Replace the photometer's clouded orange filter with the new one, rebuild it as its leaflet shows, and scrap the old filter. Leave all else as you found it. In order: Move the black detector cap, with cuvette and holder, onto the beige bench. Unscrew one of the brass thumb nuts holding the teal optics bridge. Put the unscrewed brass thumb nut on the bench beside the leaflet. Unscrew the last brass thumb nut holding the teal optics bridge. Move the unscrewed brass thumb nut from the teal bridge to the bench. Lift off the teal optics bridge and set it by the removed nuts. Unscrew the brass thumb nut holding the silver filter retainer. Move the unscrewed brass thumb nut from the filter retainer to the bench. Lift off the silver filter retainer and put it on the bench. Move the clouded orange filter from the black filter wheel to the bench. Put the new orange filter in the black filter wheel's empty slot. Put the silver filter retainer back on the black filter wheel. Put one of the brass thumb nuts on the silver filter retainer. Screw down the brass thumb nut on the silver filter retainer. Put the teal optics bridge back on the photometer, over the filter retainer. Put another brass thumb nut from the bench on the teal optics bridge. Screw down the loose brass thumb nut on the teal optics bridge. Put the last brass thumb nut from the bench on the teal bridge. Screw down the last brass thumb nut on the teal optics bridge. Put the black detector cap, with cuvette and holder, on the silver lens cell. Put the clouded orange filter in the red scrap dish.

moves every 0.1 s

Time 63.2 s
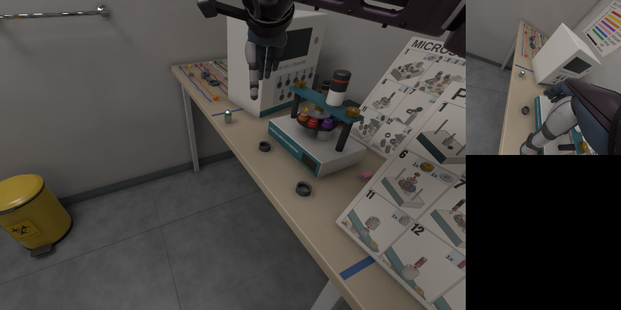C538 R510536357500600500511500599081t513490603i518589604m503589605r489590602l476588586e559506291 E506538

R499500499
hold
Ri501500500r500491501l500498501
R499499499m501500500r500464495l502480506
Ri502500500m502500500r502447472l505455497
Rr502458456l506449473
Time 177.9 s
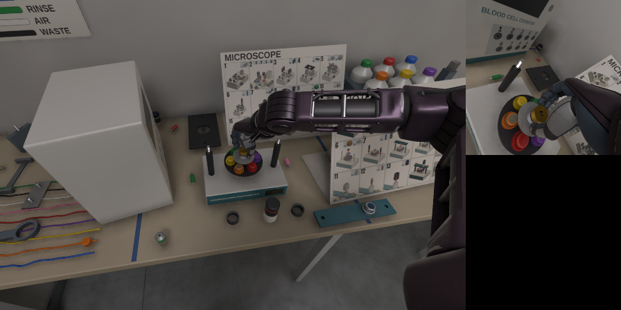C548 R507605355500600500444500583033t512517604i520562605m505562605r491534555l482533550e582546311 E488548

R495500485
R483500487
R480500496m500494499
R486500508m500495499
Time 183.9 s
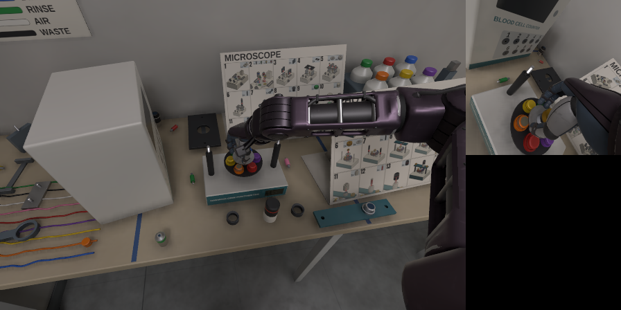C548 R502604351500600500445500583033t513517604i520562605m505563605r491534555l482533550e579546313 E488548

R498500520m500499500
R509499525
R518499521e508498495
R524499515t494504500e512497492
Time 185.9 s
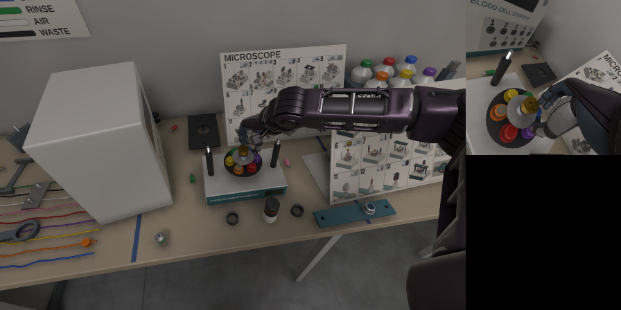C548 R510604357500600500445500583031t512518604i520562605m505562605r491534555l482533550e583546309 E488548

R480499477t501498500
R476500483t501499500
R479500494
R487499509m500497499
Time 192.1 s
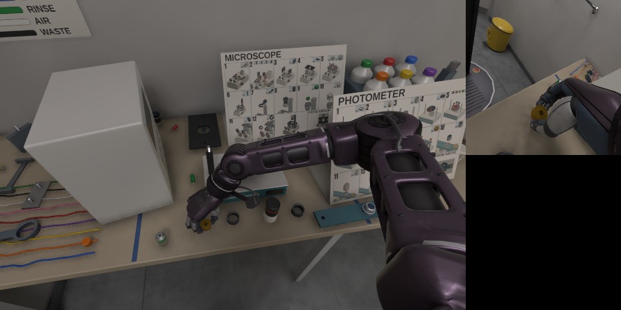C548 R482630315500600500412501452021t513522604i520555605m505555605r492535547l482534543e562564320 E488548

R499515497
R500507499
hold
hold
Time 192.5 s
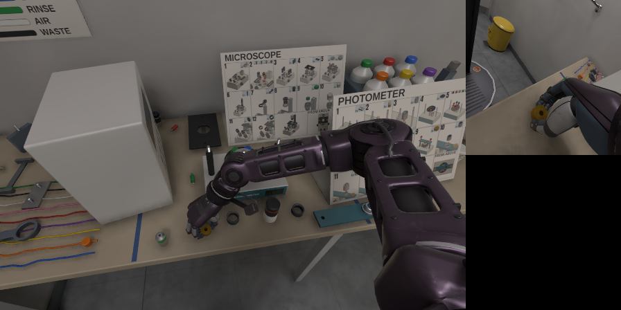C548 R482636314500600500412500452021t513522604i520555605m505555605r492535547l482534543e561567320 E488548

R499500499t500512497i499494498m500495498r500501500
Rt500504499i500498499m500498499
Rt500499500i500501500m500501500r500499500
Rt500497500i500503500m500503500r500499500
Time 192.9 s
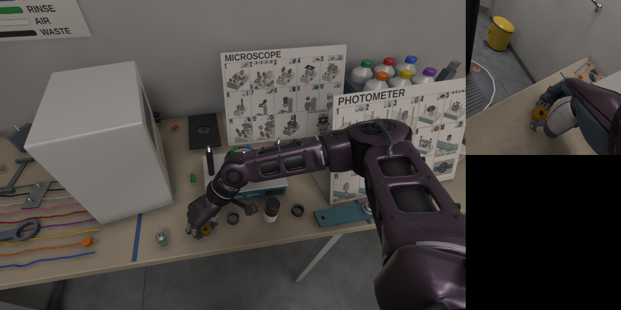C548 R482636314500600500412500452023t513521604i520556605m505556605r492536547l482534543e561567320 E488548

Rt500495500i500505500m500505500
Rt500493500i500508500m500508500r500500502l500500502
Rt500496500i500506500m500506500r500499505l500499503
Rm500503500l501499505
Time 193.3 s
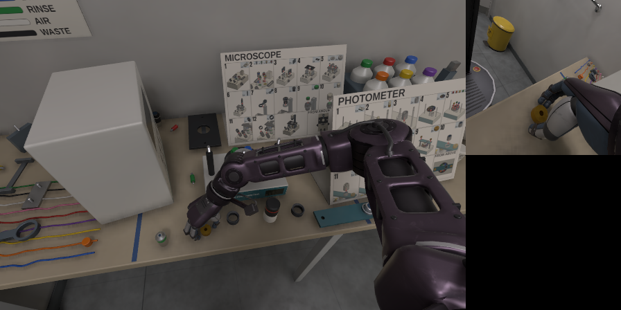C548 R482636314500600500412500452037t513514604i520564605m505564605r492534551l482534545e561567320 E488548

hold
Rr500500502l500500502
R500497500l500500501
R500486501500502500500r500500502l500500501
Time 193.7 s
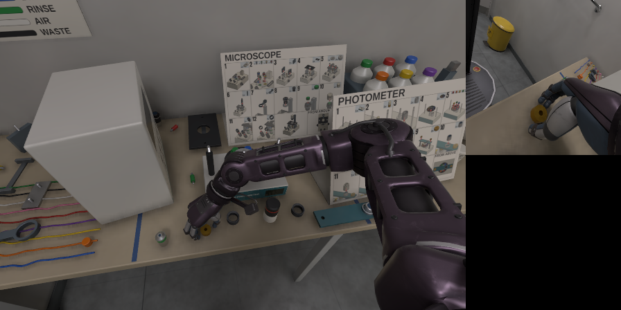C548 R482635314500600500412500452037t513514604i520564605m505564605r492534553l482533548e561567320 E488548

R501473503500505500500l500500501
R508465513500514500500r500500502l500500501e516474498
R514463523500523500500
R518466530500530500500
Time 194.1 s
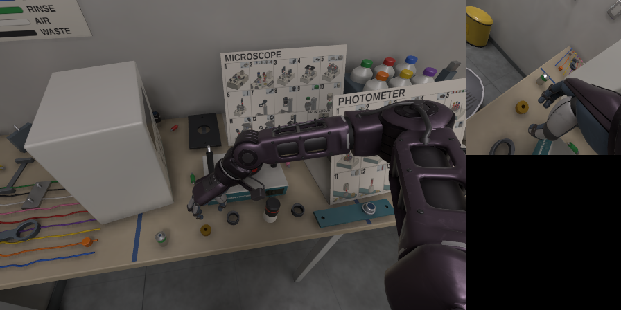C548 R486620322500600500403500476037t513514604i520564605m505564605r492534556l482533550e569557319 E488548

R519471532500533500500
R520474533500534500500
R520476534500534500500
R521477537500534499500
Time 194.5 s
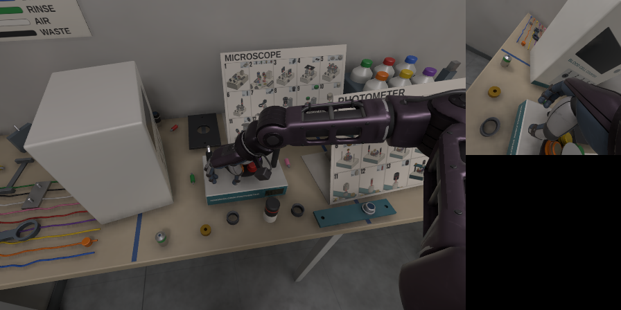C548 R495609337500600500404500527037t513514604i520564605m505564605r492534556l482533550e579549313 E488548

R522477539500533499500e511486492
R521479537500527500500e509487493
R519483531500518500500
R515487524500510500500
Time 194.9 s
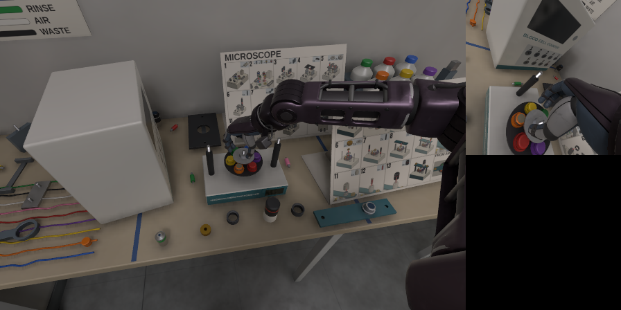C548 R505601352500600499419501558037t513514604i520564605m505564605r492534556l482533550e582544310 E488548

R509491517
R504495509
hold
hold
R499499499
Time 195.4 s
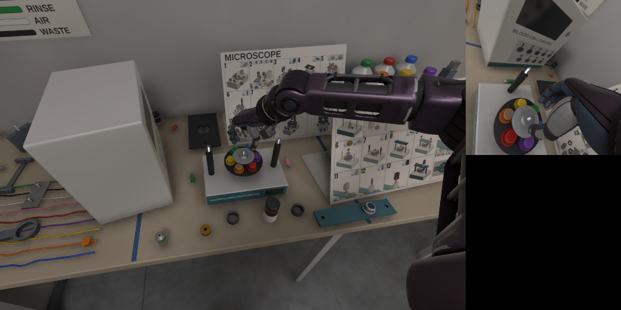C548 R507599356500600499420500559037t513514604i520564605m505564605r492534556l482533550e583544310 E488548

R499501499t500501500
R499510498t500506500i499497500m500498500r500500499
R499520498501500500500t500501500i499500500m500501500r499500500
R499521498t500506499i500497500m500497500r500500499
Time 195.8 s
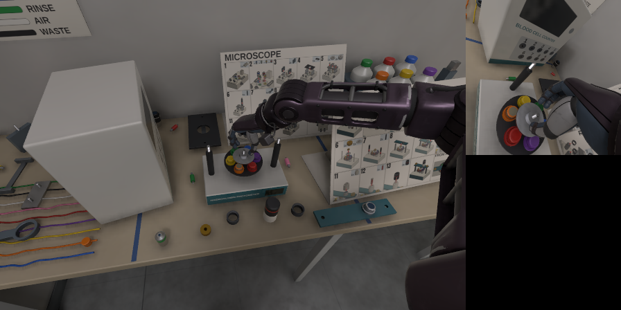C548 R506605356500600500420500559034t513517604i519563605m505564605r491534555l482533550e582546311 E488548

R499516499t500499500i500499500m500499500r500500501
R499509499
hold
hold
hold
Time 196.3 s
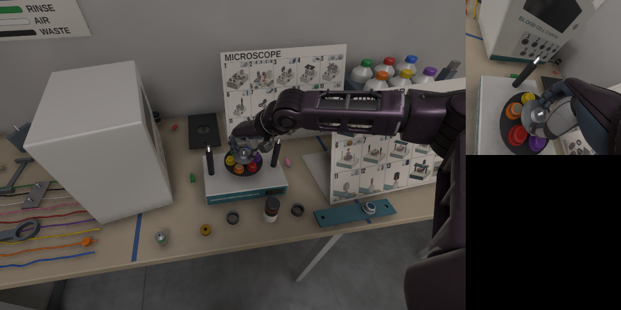C548 R506608356500600500420500559033t513517604i519562605m505562605r492534556l482533550e582548311 E488548

Rt500505500i500495500m500496500r500500499
hold
Ri500495500m500496500
Rt500504500i500495500m500496500
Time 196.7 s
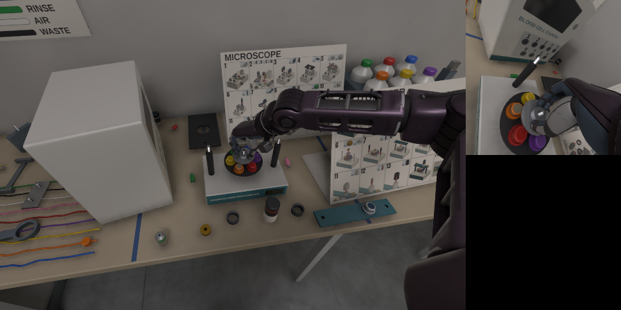C548 R506608356500600500420500559023t513521604i519556605m505558605r492534555l482533550e582548311 E488548

Rt500504500i500495500m500496500
Rt500504500i500495500m500496500
Rt500499500i501500500m500496500
Rt500503499i500498499m500499500
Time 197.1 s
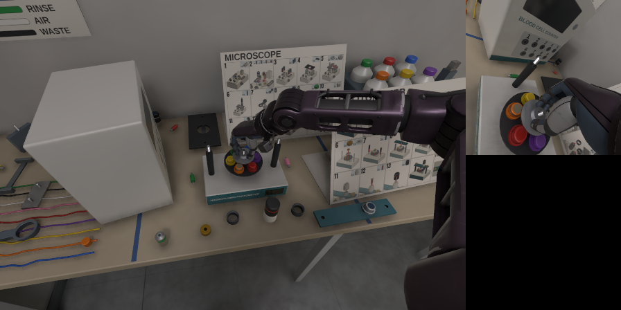C548 R506608356500600500420500559020t513522605i520554606m505554605r492534555l482533550e582548311 E488548

Rt501510498i499495499m500498499r500500499
Rt501513496i499494498m500497498r500500497l500500498
Rt501512497l501500498
Ri499493498m500495498
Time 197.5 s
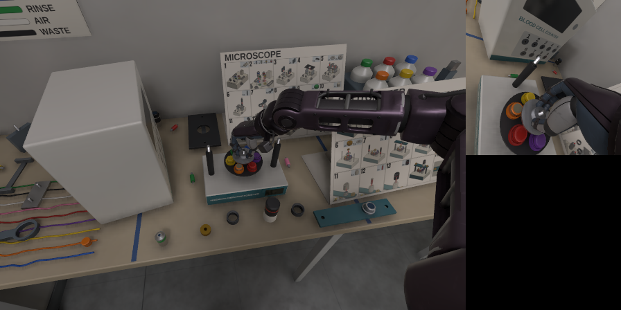C548 R506608356500600500420500559017t513524604i520553605m505555605r492534553l482533548e582548311 E488548

Rr500500498l501500498
Rr500500498
hold
R499497499i499494498r500500498l500500498
R499492499
R499487499
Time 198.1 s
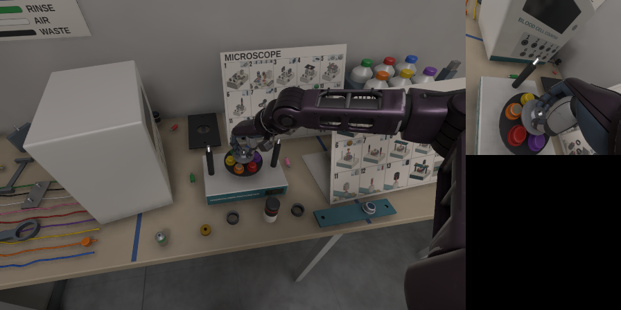C548 R506606355500600500420500559017t513524604i520553605m506554605r492534550l482533545e582547311 E488548

R499485499r500501498l500501498
R499484499
R500484499
R499488499
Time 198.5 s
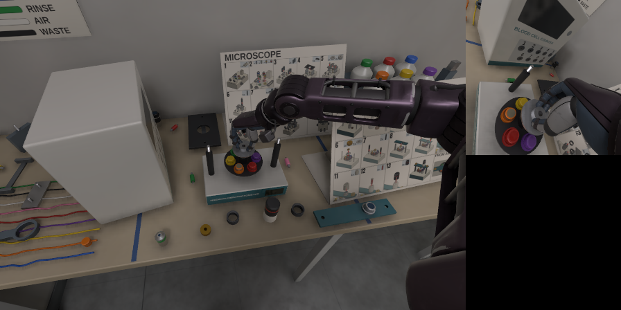C548 R506600355500600500420500559017t513524604i520553605m506554605r492534548l482534543e583545310 E488548

R499494499r499501499l500501499
hold
hold
R497488497500499499500e499491500
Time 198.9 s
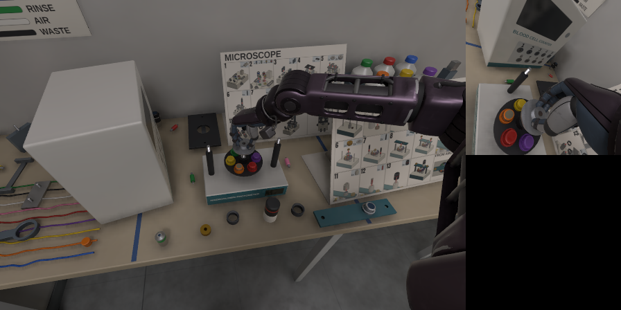C548 R506599355500600500420500559017t513524604i520553605m506554605r491535547l482535542e583544310 E488548

R493477493500498499500e498487500
R484477486500497500500e494486502
R476485479500497500500e492490504
R467496473500495500500e485495509
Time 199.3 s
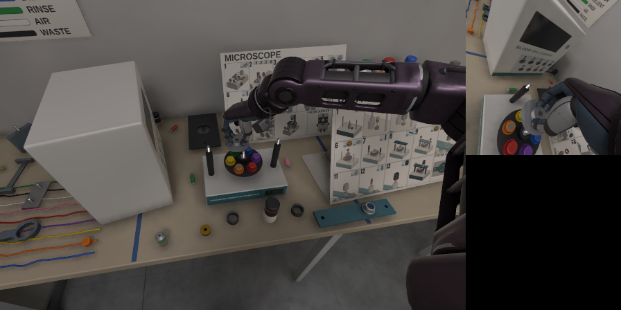C548 R500591350501600500417500556017t513524604i520553605m506554605r491535547l482535542e580539311 E488548

R462508469500494500500e479500513
R462518468500494500500t501513496i499493498r500501500e478504514
R464525469500493500500m499495498
R467531471500493500500t501514496m499494498
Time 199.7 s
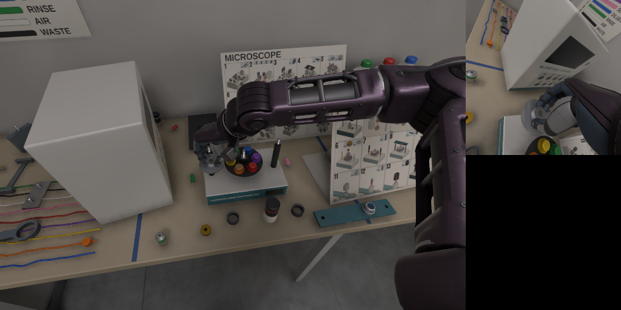C548 R487596339501600501413500550017t513524604i520553605m506554605r491536547l482535542e570541317 E488548

R470536474500493501500
R474541477500493501500t502515496i498492498
R478544480500494500500
R483545485500495500500
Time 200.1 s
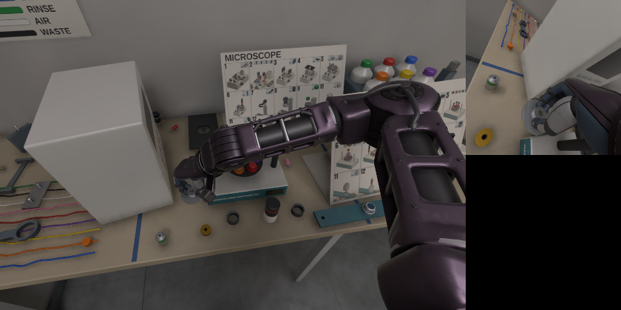C548 R474615328501600500408501539017t513525604i520553606m505554605r491536547l482535542e560553322 E488548

R487544489500496500500i499491497m500493498e485530502
R493538493e489524500
R497530496
R499522499
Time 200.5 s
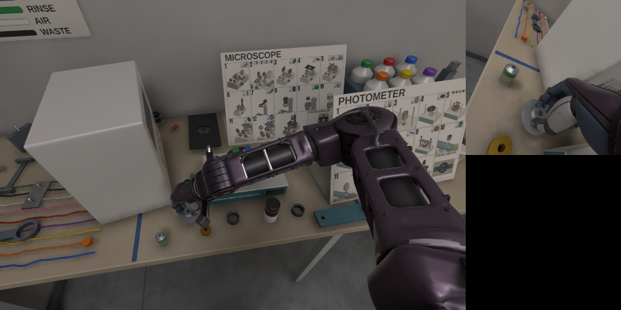C548 R470630325501600500407501536016t513525604i520553605m505554605r491536547l482535542e554564322 E488548

R499515499
R499508499
hold
hold
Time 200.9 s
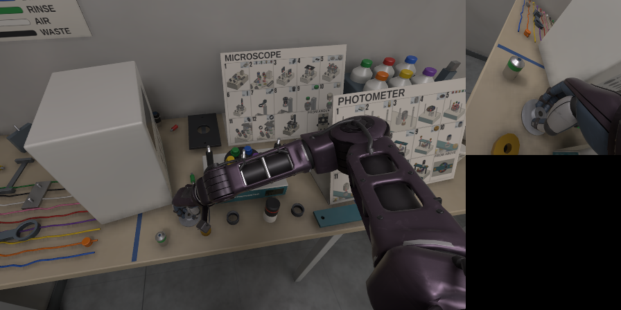C548 R470635325501600500407500536016t513524605i520553605m505554605r491536547l482535542e554567322 E488548

R499500499
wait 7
Rt501511497i499494498m500496498
Rt500503499i500498499m500499499
Rt500499500i500501500m500501500
Rt500497500i500503500m500503500
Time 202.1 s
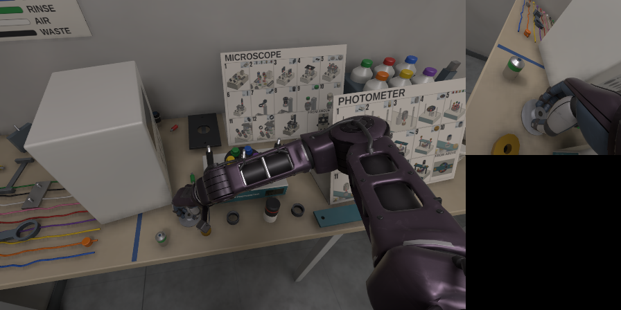C548 R470635325501600500407501536019t512523605i521554605m505555605r491536547l482535542e554567322 E488548

Rt500495500i500506500m500505500
Rt500492500i500509500m500508500r500500501l500499501
Rt500492500i499507500m500505500r500498505l500498504
Rr500499504l501497504
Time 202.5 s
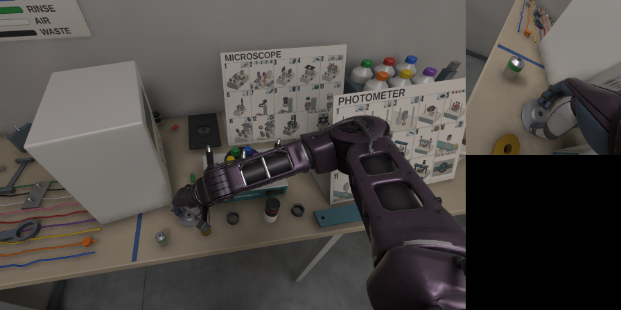C548 R470635325501600500407501536033t512516605i520562605m505562605r491535549l482534544e554567322 E488548

Rt500499500r500498504l501499505
Rt500502500i500501500r500498503
Rr500499503
Rl500500502
R499497499
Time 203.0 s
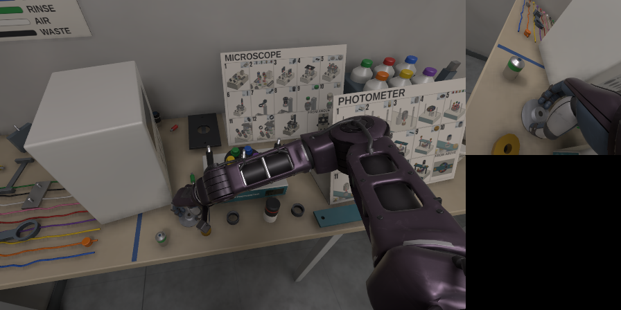C548 R470636325501600500407500536034t512516605i520563605m505562605r491533554l482533549e554567322 E488548

R500486500r500501501
R502473501500499500500
R507462504500498500500i500499500
R513457508500497500500
